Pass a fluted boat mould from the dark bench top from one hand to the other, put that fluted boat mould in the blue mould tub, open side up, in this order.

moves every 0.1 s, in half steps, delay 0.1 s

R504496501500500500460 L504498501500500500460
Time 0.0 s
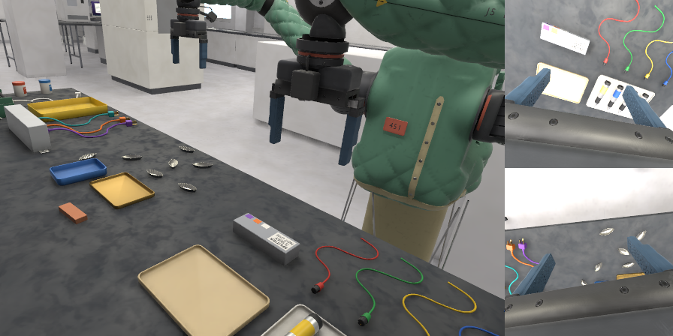C525 R452543526500600500579500439110e517490635 L524550375500600500579500439110e643514337

R499500494502504498460 L492502511500506500460
R493508481505510497460 L475508528498514502460
R484518465507520495460 L453518549497524504460
R476526453510526492460 L436526566495532505466e421512523
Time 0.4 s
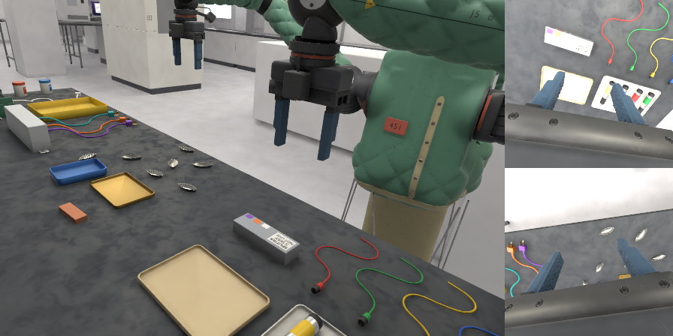C525 R451544523502600502576500435072e515489633 L520551379500600499575500434065e640515338

R472528449510530490471 L428528575495536505500e412512529
R473530447508532489500 L427528579495538505500e409516533
R477528447508532489500 L427530579497538506500e411522535
R477528445508532489500 L427530581497540508500e410522539
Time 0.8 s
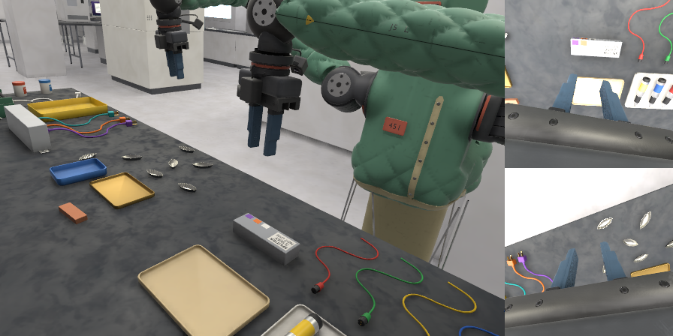C525 R445550514510599507563500422035e503485620 L507557392497600497559499419036e624517343

R475528445508530489500 L428530577499540508500
R475530443506530489500e439490416 L426530576499538508500
R475530443506532487500e443492417 L425532578499538508500
R477530445504532487500e445498417 L425534578499538508500
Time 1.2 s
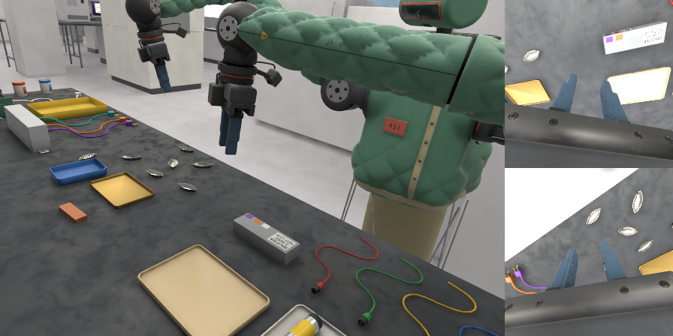C525 R439557502520597510544500410035e492482605 L491564408491600497534500406036e607521351

R477530445502530486500e447506422 L427534579499538508500
R475530443502530486500e449508420 L427534579499540508500
R475532443502532486500e449512420 L427536579499540508500
R477532443502532486500e452516425 L428538575501538508500
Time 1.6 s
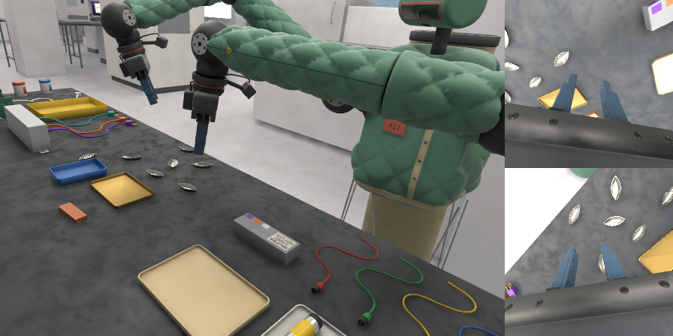C525 R433565489534594508520501402035e483481591 L473573426486599500503500400036e592526361

R475532443500532486500e454520427 L427542579501538508500
R475534443498532487500e451534435 L430544575501538508500
R475534443498532487500e445556452 L432546573503538509500
R477534445498532486500e442568457 L433552572503538509500
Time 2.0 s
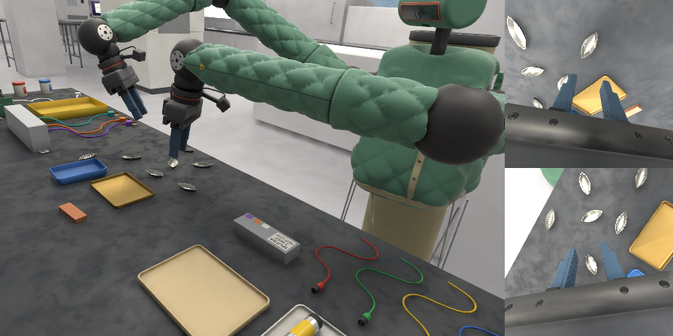C525 R428572479543590501500501400035e475484578 L459581440482598504478500402036e578533373

R475538445496532485500e443580464 L440554563503534507500
R475538443494532487500e447584468 L455550549501530506500
R480534450496528487500e455576470 L472540530501522504500
R486522461496522489500e466556472 L485528516501514504500
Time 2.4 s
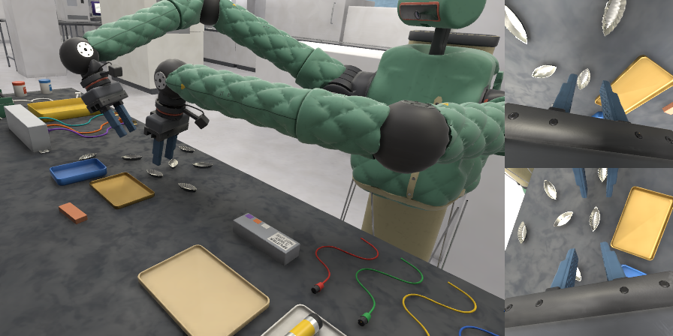C525 R421581466552585487475501403035e465497574 L446594454480597511453500412036e568543384

R492510474497514495500e476538475 L495514505502508502500
R500502490 L502504502
L504498503
hold
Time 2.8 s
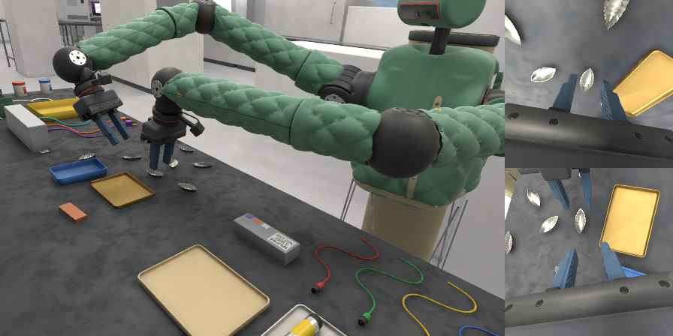C525 R419584461554582482467501406035e462505572 L444597455480597513449500414036e566546386

R502496500500502500500
hold
R502496500500500500500
L506494499
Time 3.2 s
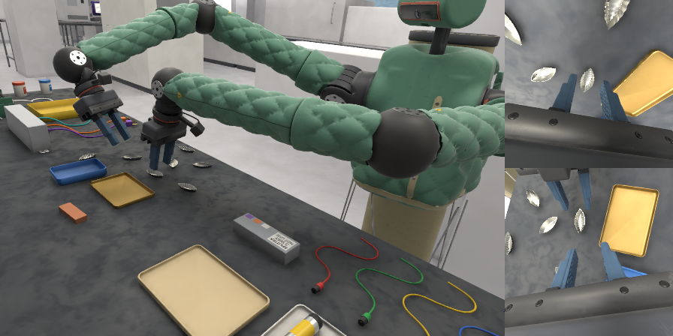C525 R419584461554582481466501406035e461505572 L444597455480597513449500414036e566546386

hold
hold
hold
L502500502
L497514504
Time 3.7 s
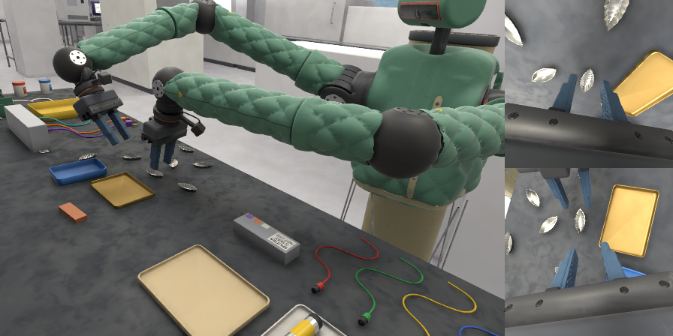C525 R419584461554582482467500406035e461505572 L445597455480597513449500414036e566546385

L493528507500500502494
L491534507
L493530507
R504496501 L497520504
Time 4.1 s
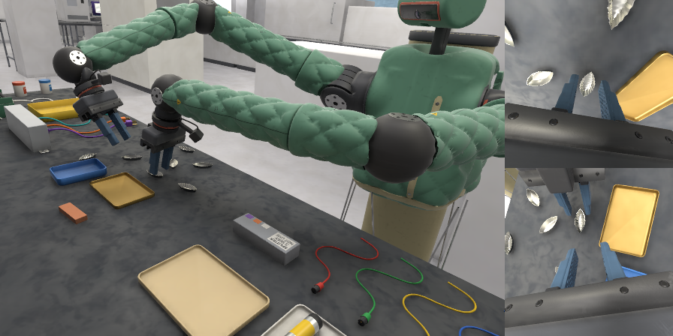C525 R419584461554582482467500406035e461505572 L443602456479597512449500414030e565549387

L502508502
hold
hold
L502496498500500500493
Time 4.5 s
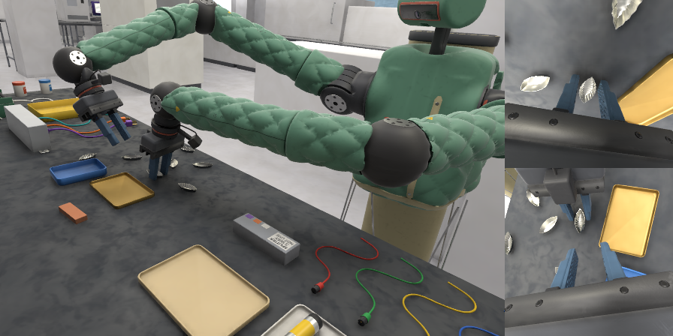C525 R419584461554582482467500406035e461505572 L442605457479597512449500414030e565551388

hold
L502498500500500500493
hold
hold
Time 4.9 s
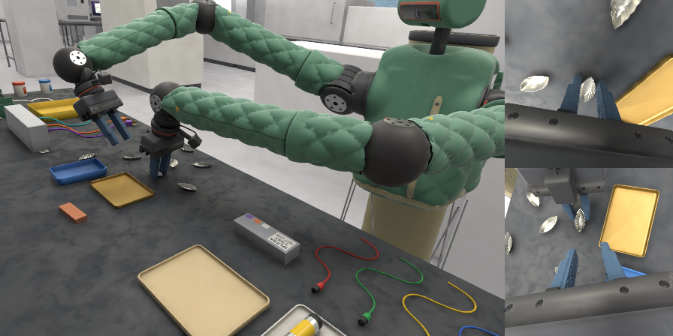C525 R419584461554582482467500406035e461505572 L442605457479597512449500414023e565551388

L504498501500500500493
L504498501500500500504
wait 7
R507498497498502500500e490516488 L502482500500498500500
R511500496498506498500e489526494 L496464499500494500500
R515502495498506498500e489530496 L476436498500488500500e480472535
R516500493498506498500e489526494 L458424497500482500500e468464553
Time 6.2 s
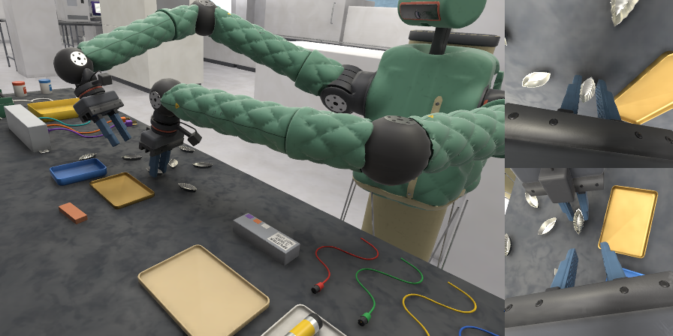C525 R420585461554582480465500406035e461507574 L442602457479597512450500413023e564550388

R515500495498506498500e490518490 L450436497500482502500
R511500498e492510486 L452466496500486502500
R506500499 L470486497500492502500
hold
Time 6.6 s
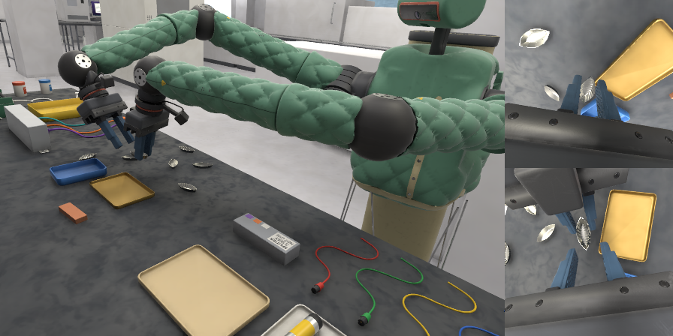C525 R422586460554581477462500408035e461510576 L432591456478597510460500408023e560543397

hold
R504494501
hold
hold
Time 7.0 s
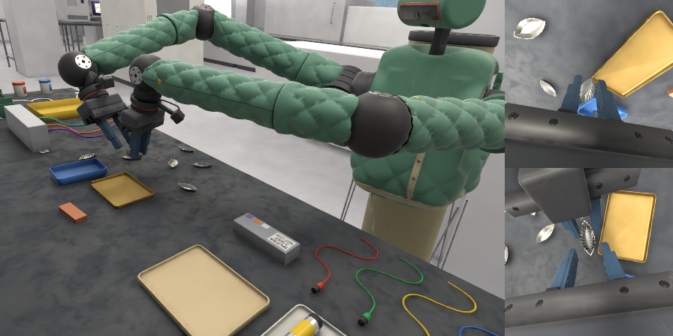C525 R422586459554581477462500408035e461510576 L430591455477597509462500408023e559542398

R504496503
R506492503 L504496503
L504496503
hold
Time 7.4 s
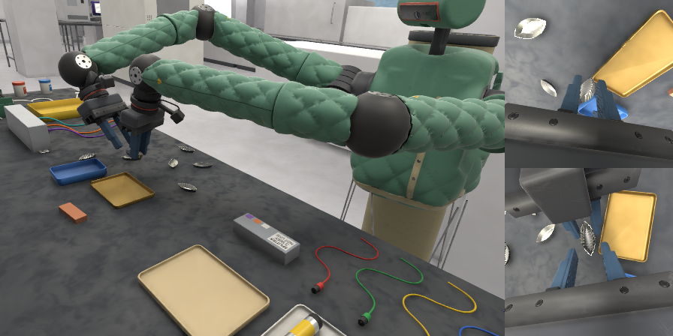C525 R422586460554581477462500408035e461510576 L430591456477597509462500408023e559543398

R504496501
hold
R506500501
R511512498502500500500
R515520496502500500495
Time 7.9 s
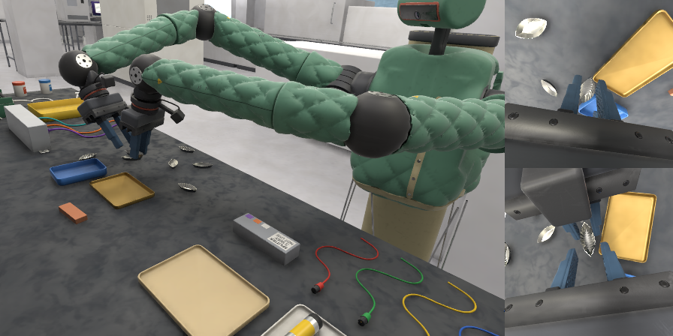C525 R422585459554581477462500408035e461510576 L430591456477597509462500408023e559543398

R517522495502500500500
R514516498
R511510498
R506502499
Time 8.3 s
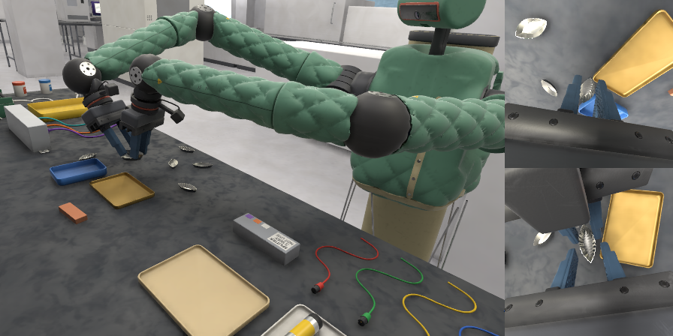C525 R425590459554581478462501408035e460511575 L430591456477597509462500408023e559543398

hold
R504496501500500500493
hold
R504496501500500500493
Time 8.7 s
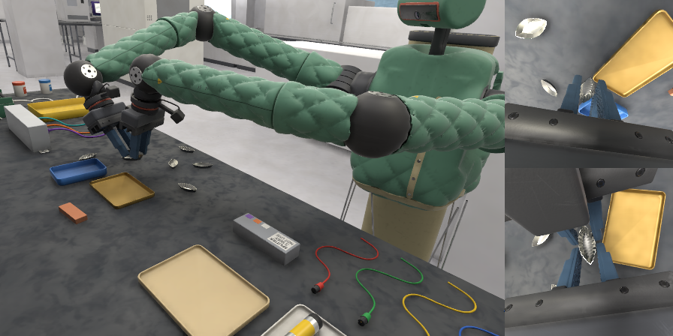C525 R425591458554581478462501408024e460511575 L430591456477597509462500408023e559543398

hold
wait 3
L504496501500500500510
hold
hold
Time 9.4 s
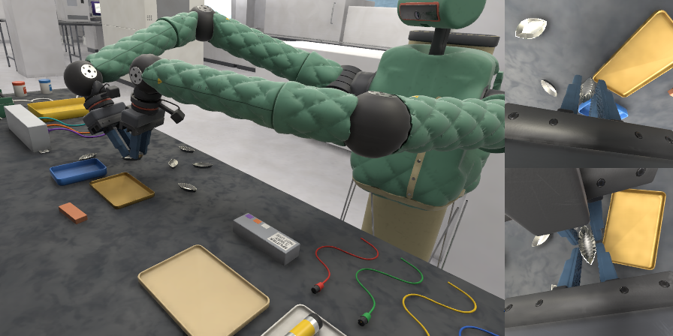C525 R425591458554581478462501408023e460511575 L430591456477597509462500408023e559543398

hold
L502496500500500500507
L506486499
R502496502 L511474498
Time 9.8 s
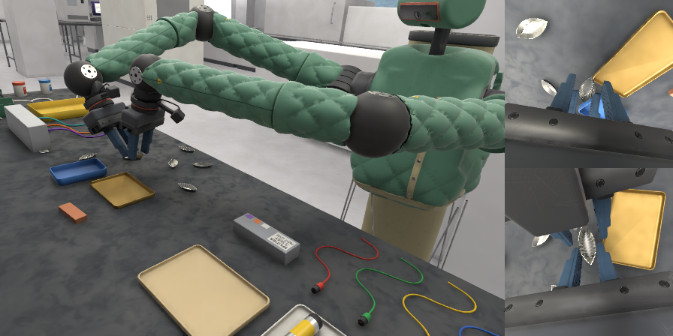C525 R425591458554581478462501408023e460511575 L430591456477597509462500408040e559542398

R489496502502496502500 L524454492
R471496503501492504500 L537442488
R442496496503486507500 L550436480e521472471
R417500490502478511500 L557442477
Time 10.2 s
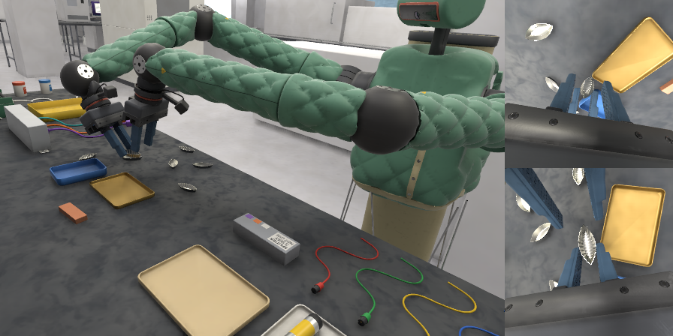C525 R422591458554582480464501407023e460510573 L434583455477597509462500408040e562539394

R402504479502474513500 L552456479
R399508474502474513500 L543472485
R411512476502478513500 L526484492
R428512479500482510500 L513492498
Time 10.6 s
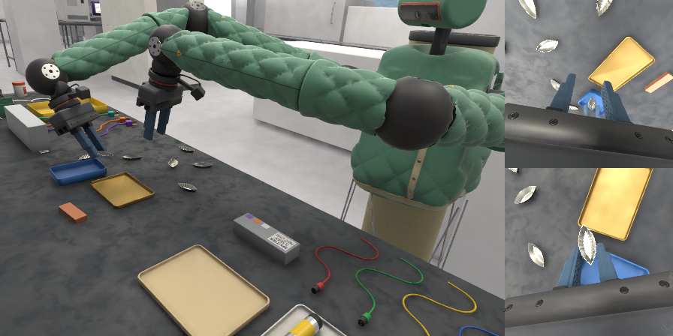C525 R406592456551585489478500403023e456509554 L443575451477597509462500408040e568533385

R451510487501486508500
R471506493501490506500
R486502498
R498498500500498502500
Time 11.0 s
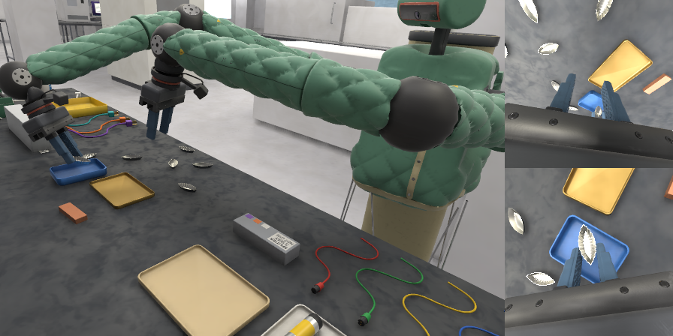C525 R392595452547588495490500401023e454511541 L445574450478597509462500408040e569533384

hold
hold
R502512502502500500500
R502528502 L504496501
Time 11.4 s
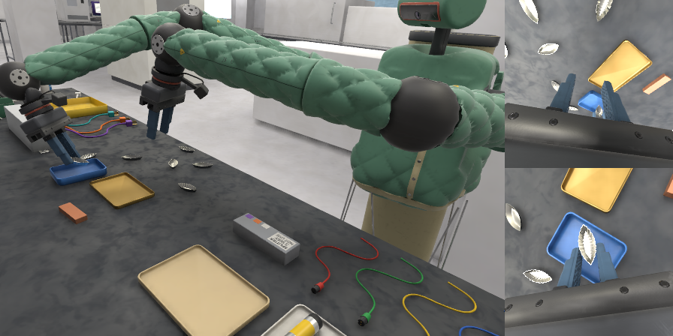C525 R390596451546589496492500400023e454511540 L445574450478597509462500408040e569533384

R504534503504500501500
R504526503
R504514501
R504506501
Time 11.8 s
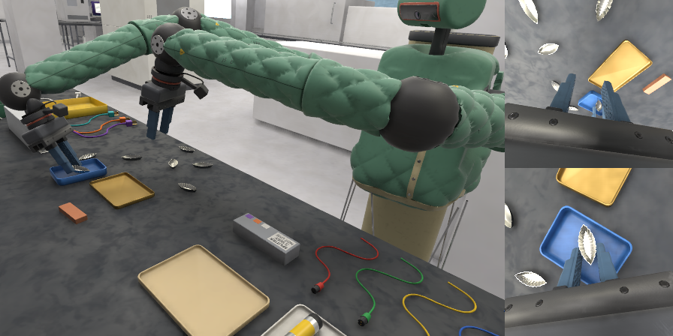C525 R390602452546589498492502400023e453514538 L445574450478597509462500408040e569533384

R504500501
L502496500
hold
hold
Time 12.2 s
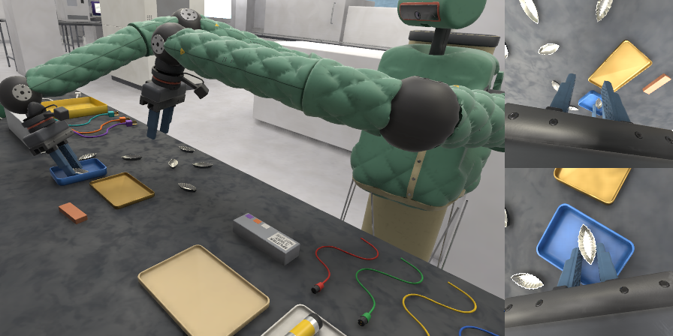C525 R390604452546589498492502400023e453514538 L445574450478597509462500408040e569533384

R504496501500502500510
R504496501500502500509
R502494502500500500500
R502494502
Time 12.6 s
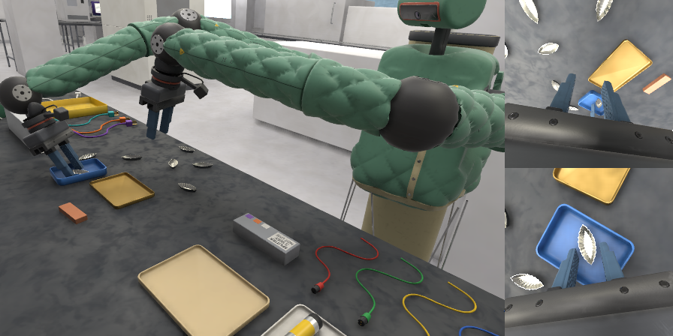C525 R390604452546589498491502400033e453514538 L445574450478597509462500408040e569533384

R504492501
R504476501
R500450502
R492418501
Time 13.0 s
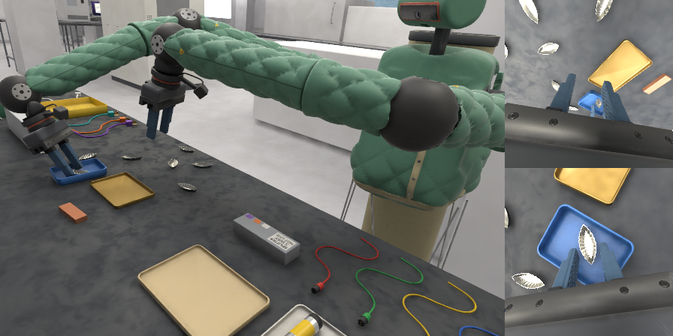C525 R390602452547588498491502400032e453514538 L445574450478597509462500408040e569533384

R486398502500500500508
R482402501
R482424501
R488456500
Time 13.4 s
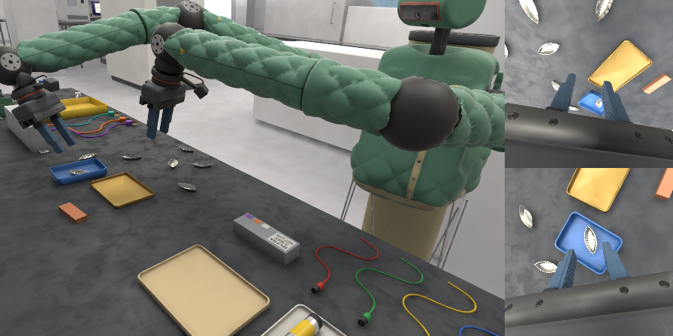C525 R387585452546589498491502400040e455509538 L445573450478597509462500408040e569533384

R498482502
hold
hold
hold
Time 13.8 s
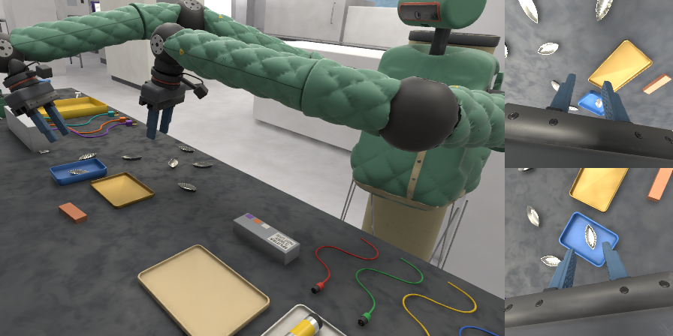C525 R385580452547588498491502400040e455508537 L445574450478597509462500408040e569533384

hold
hold
hold
hold
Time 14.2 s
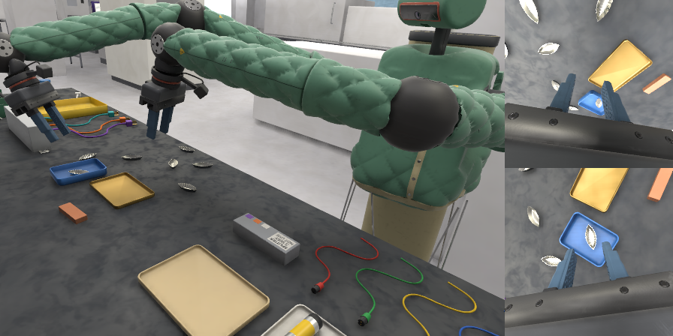C525 R385580452547589498491502400040e455507537 L445574450478597509462500408040e569533384

hold
hold
hold
hold
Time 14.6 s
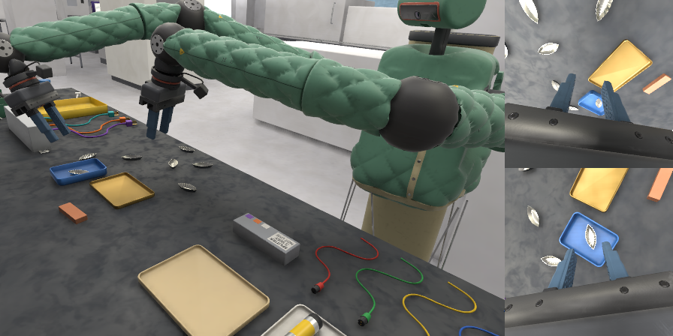C525 R385580452547588498491502400040e455507537 L445574450478597509462500408040e569533384

done
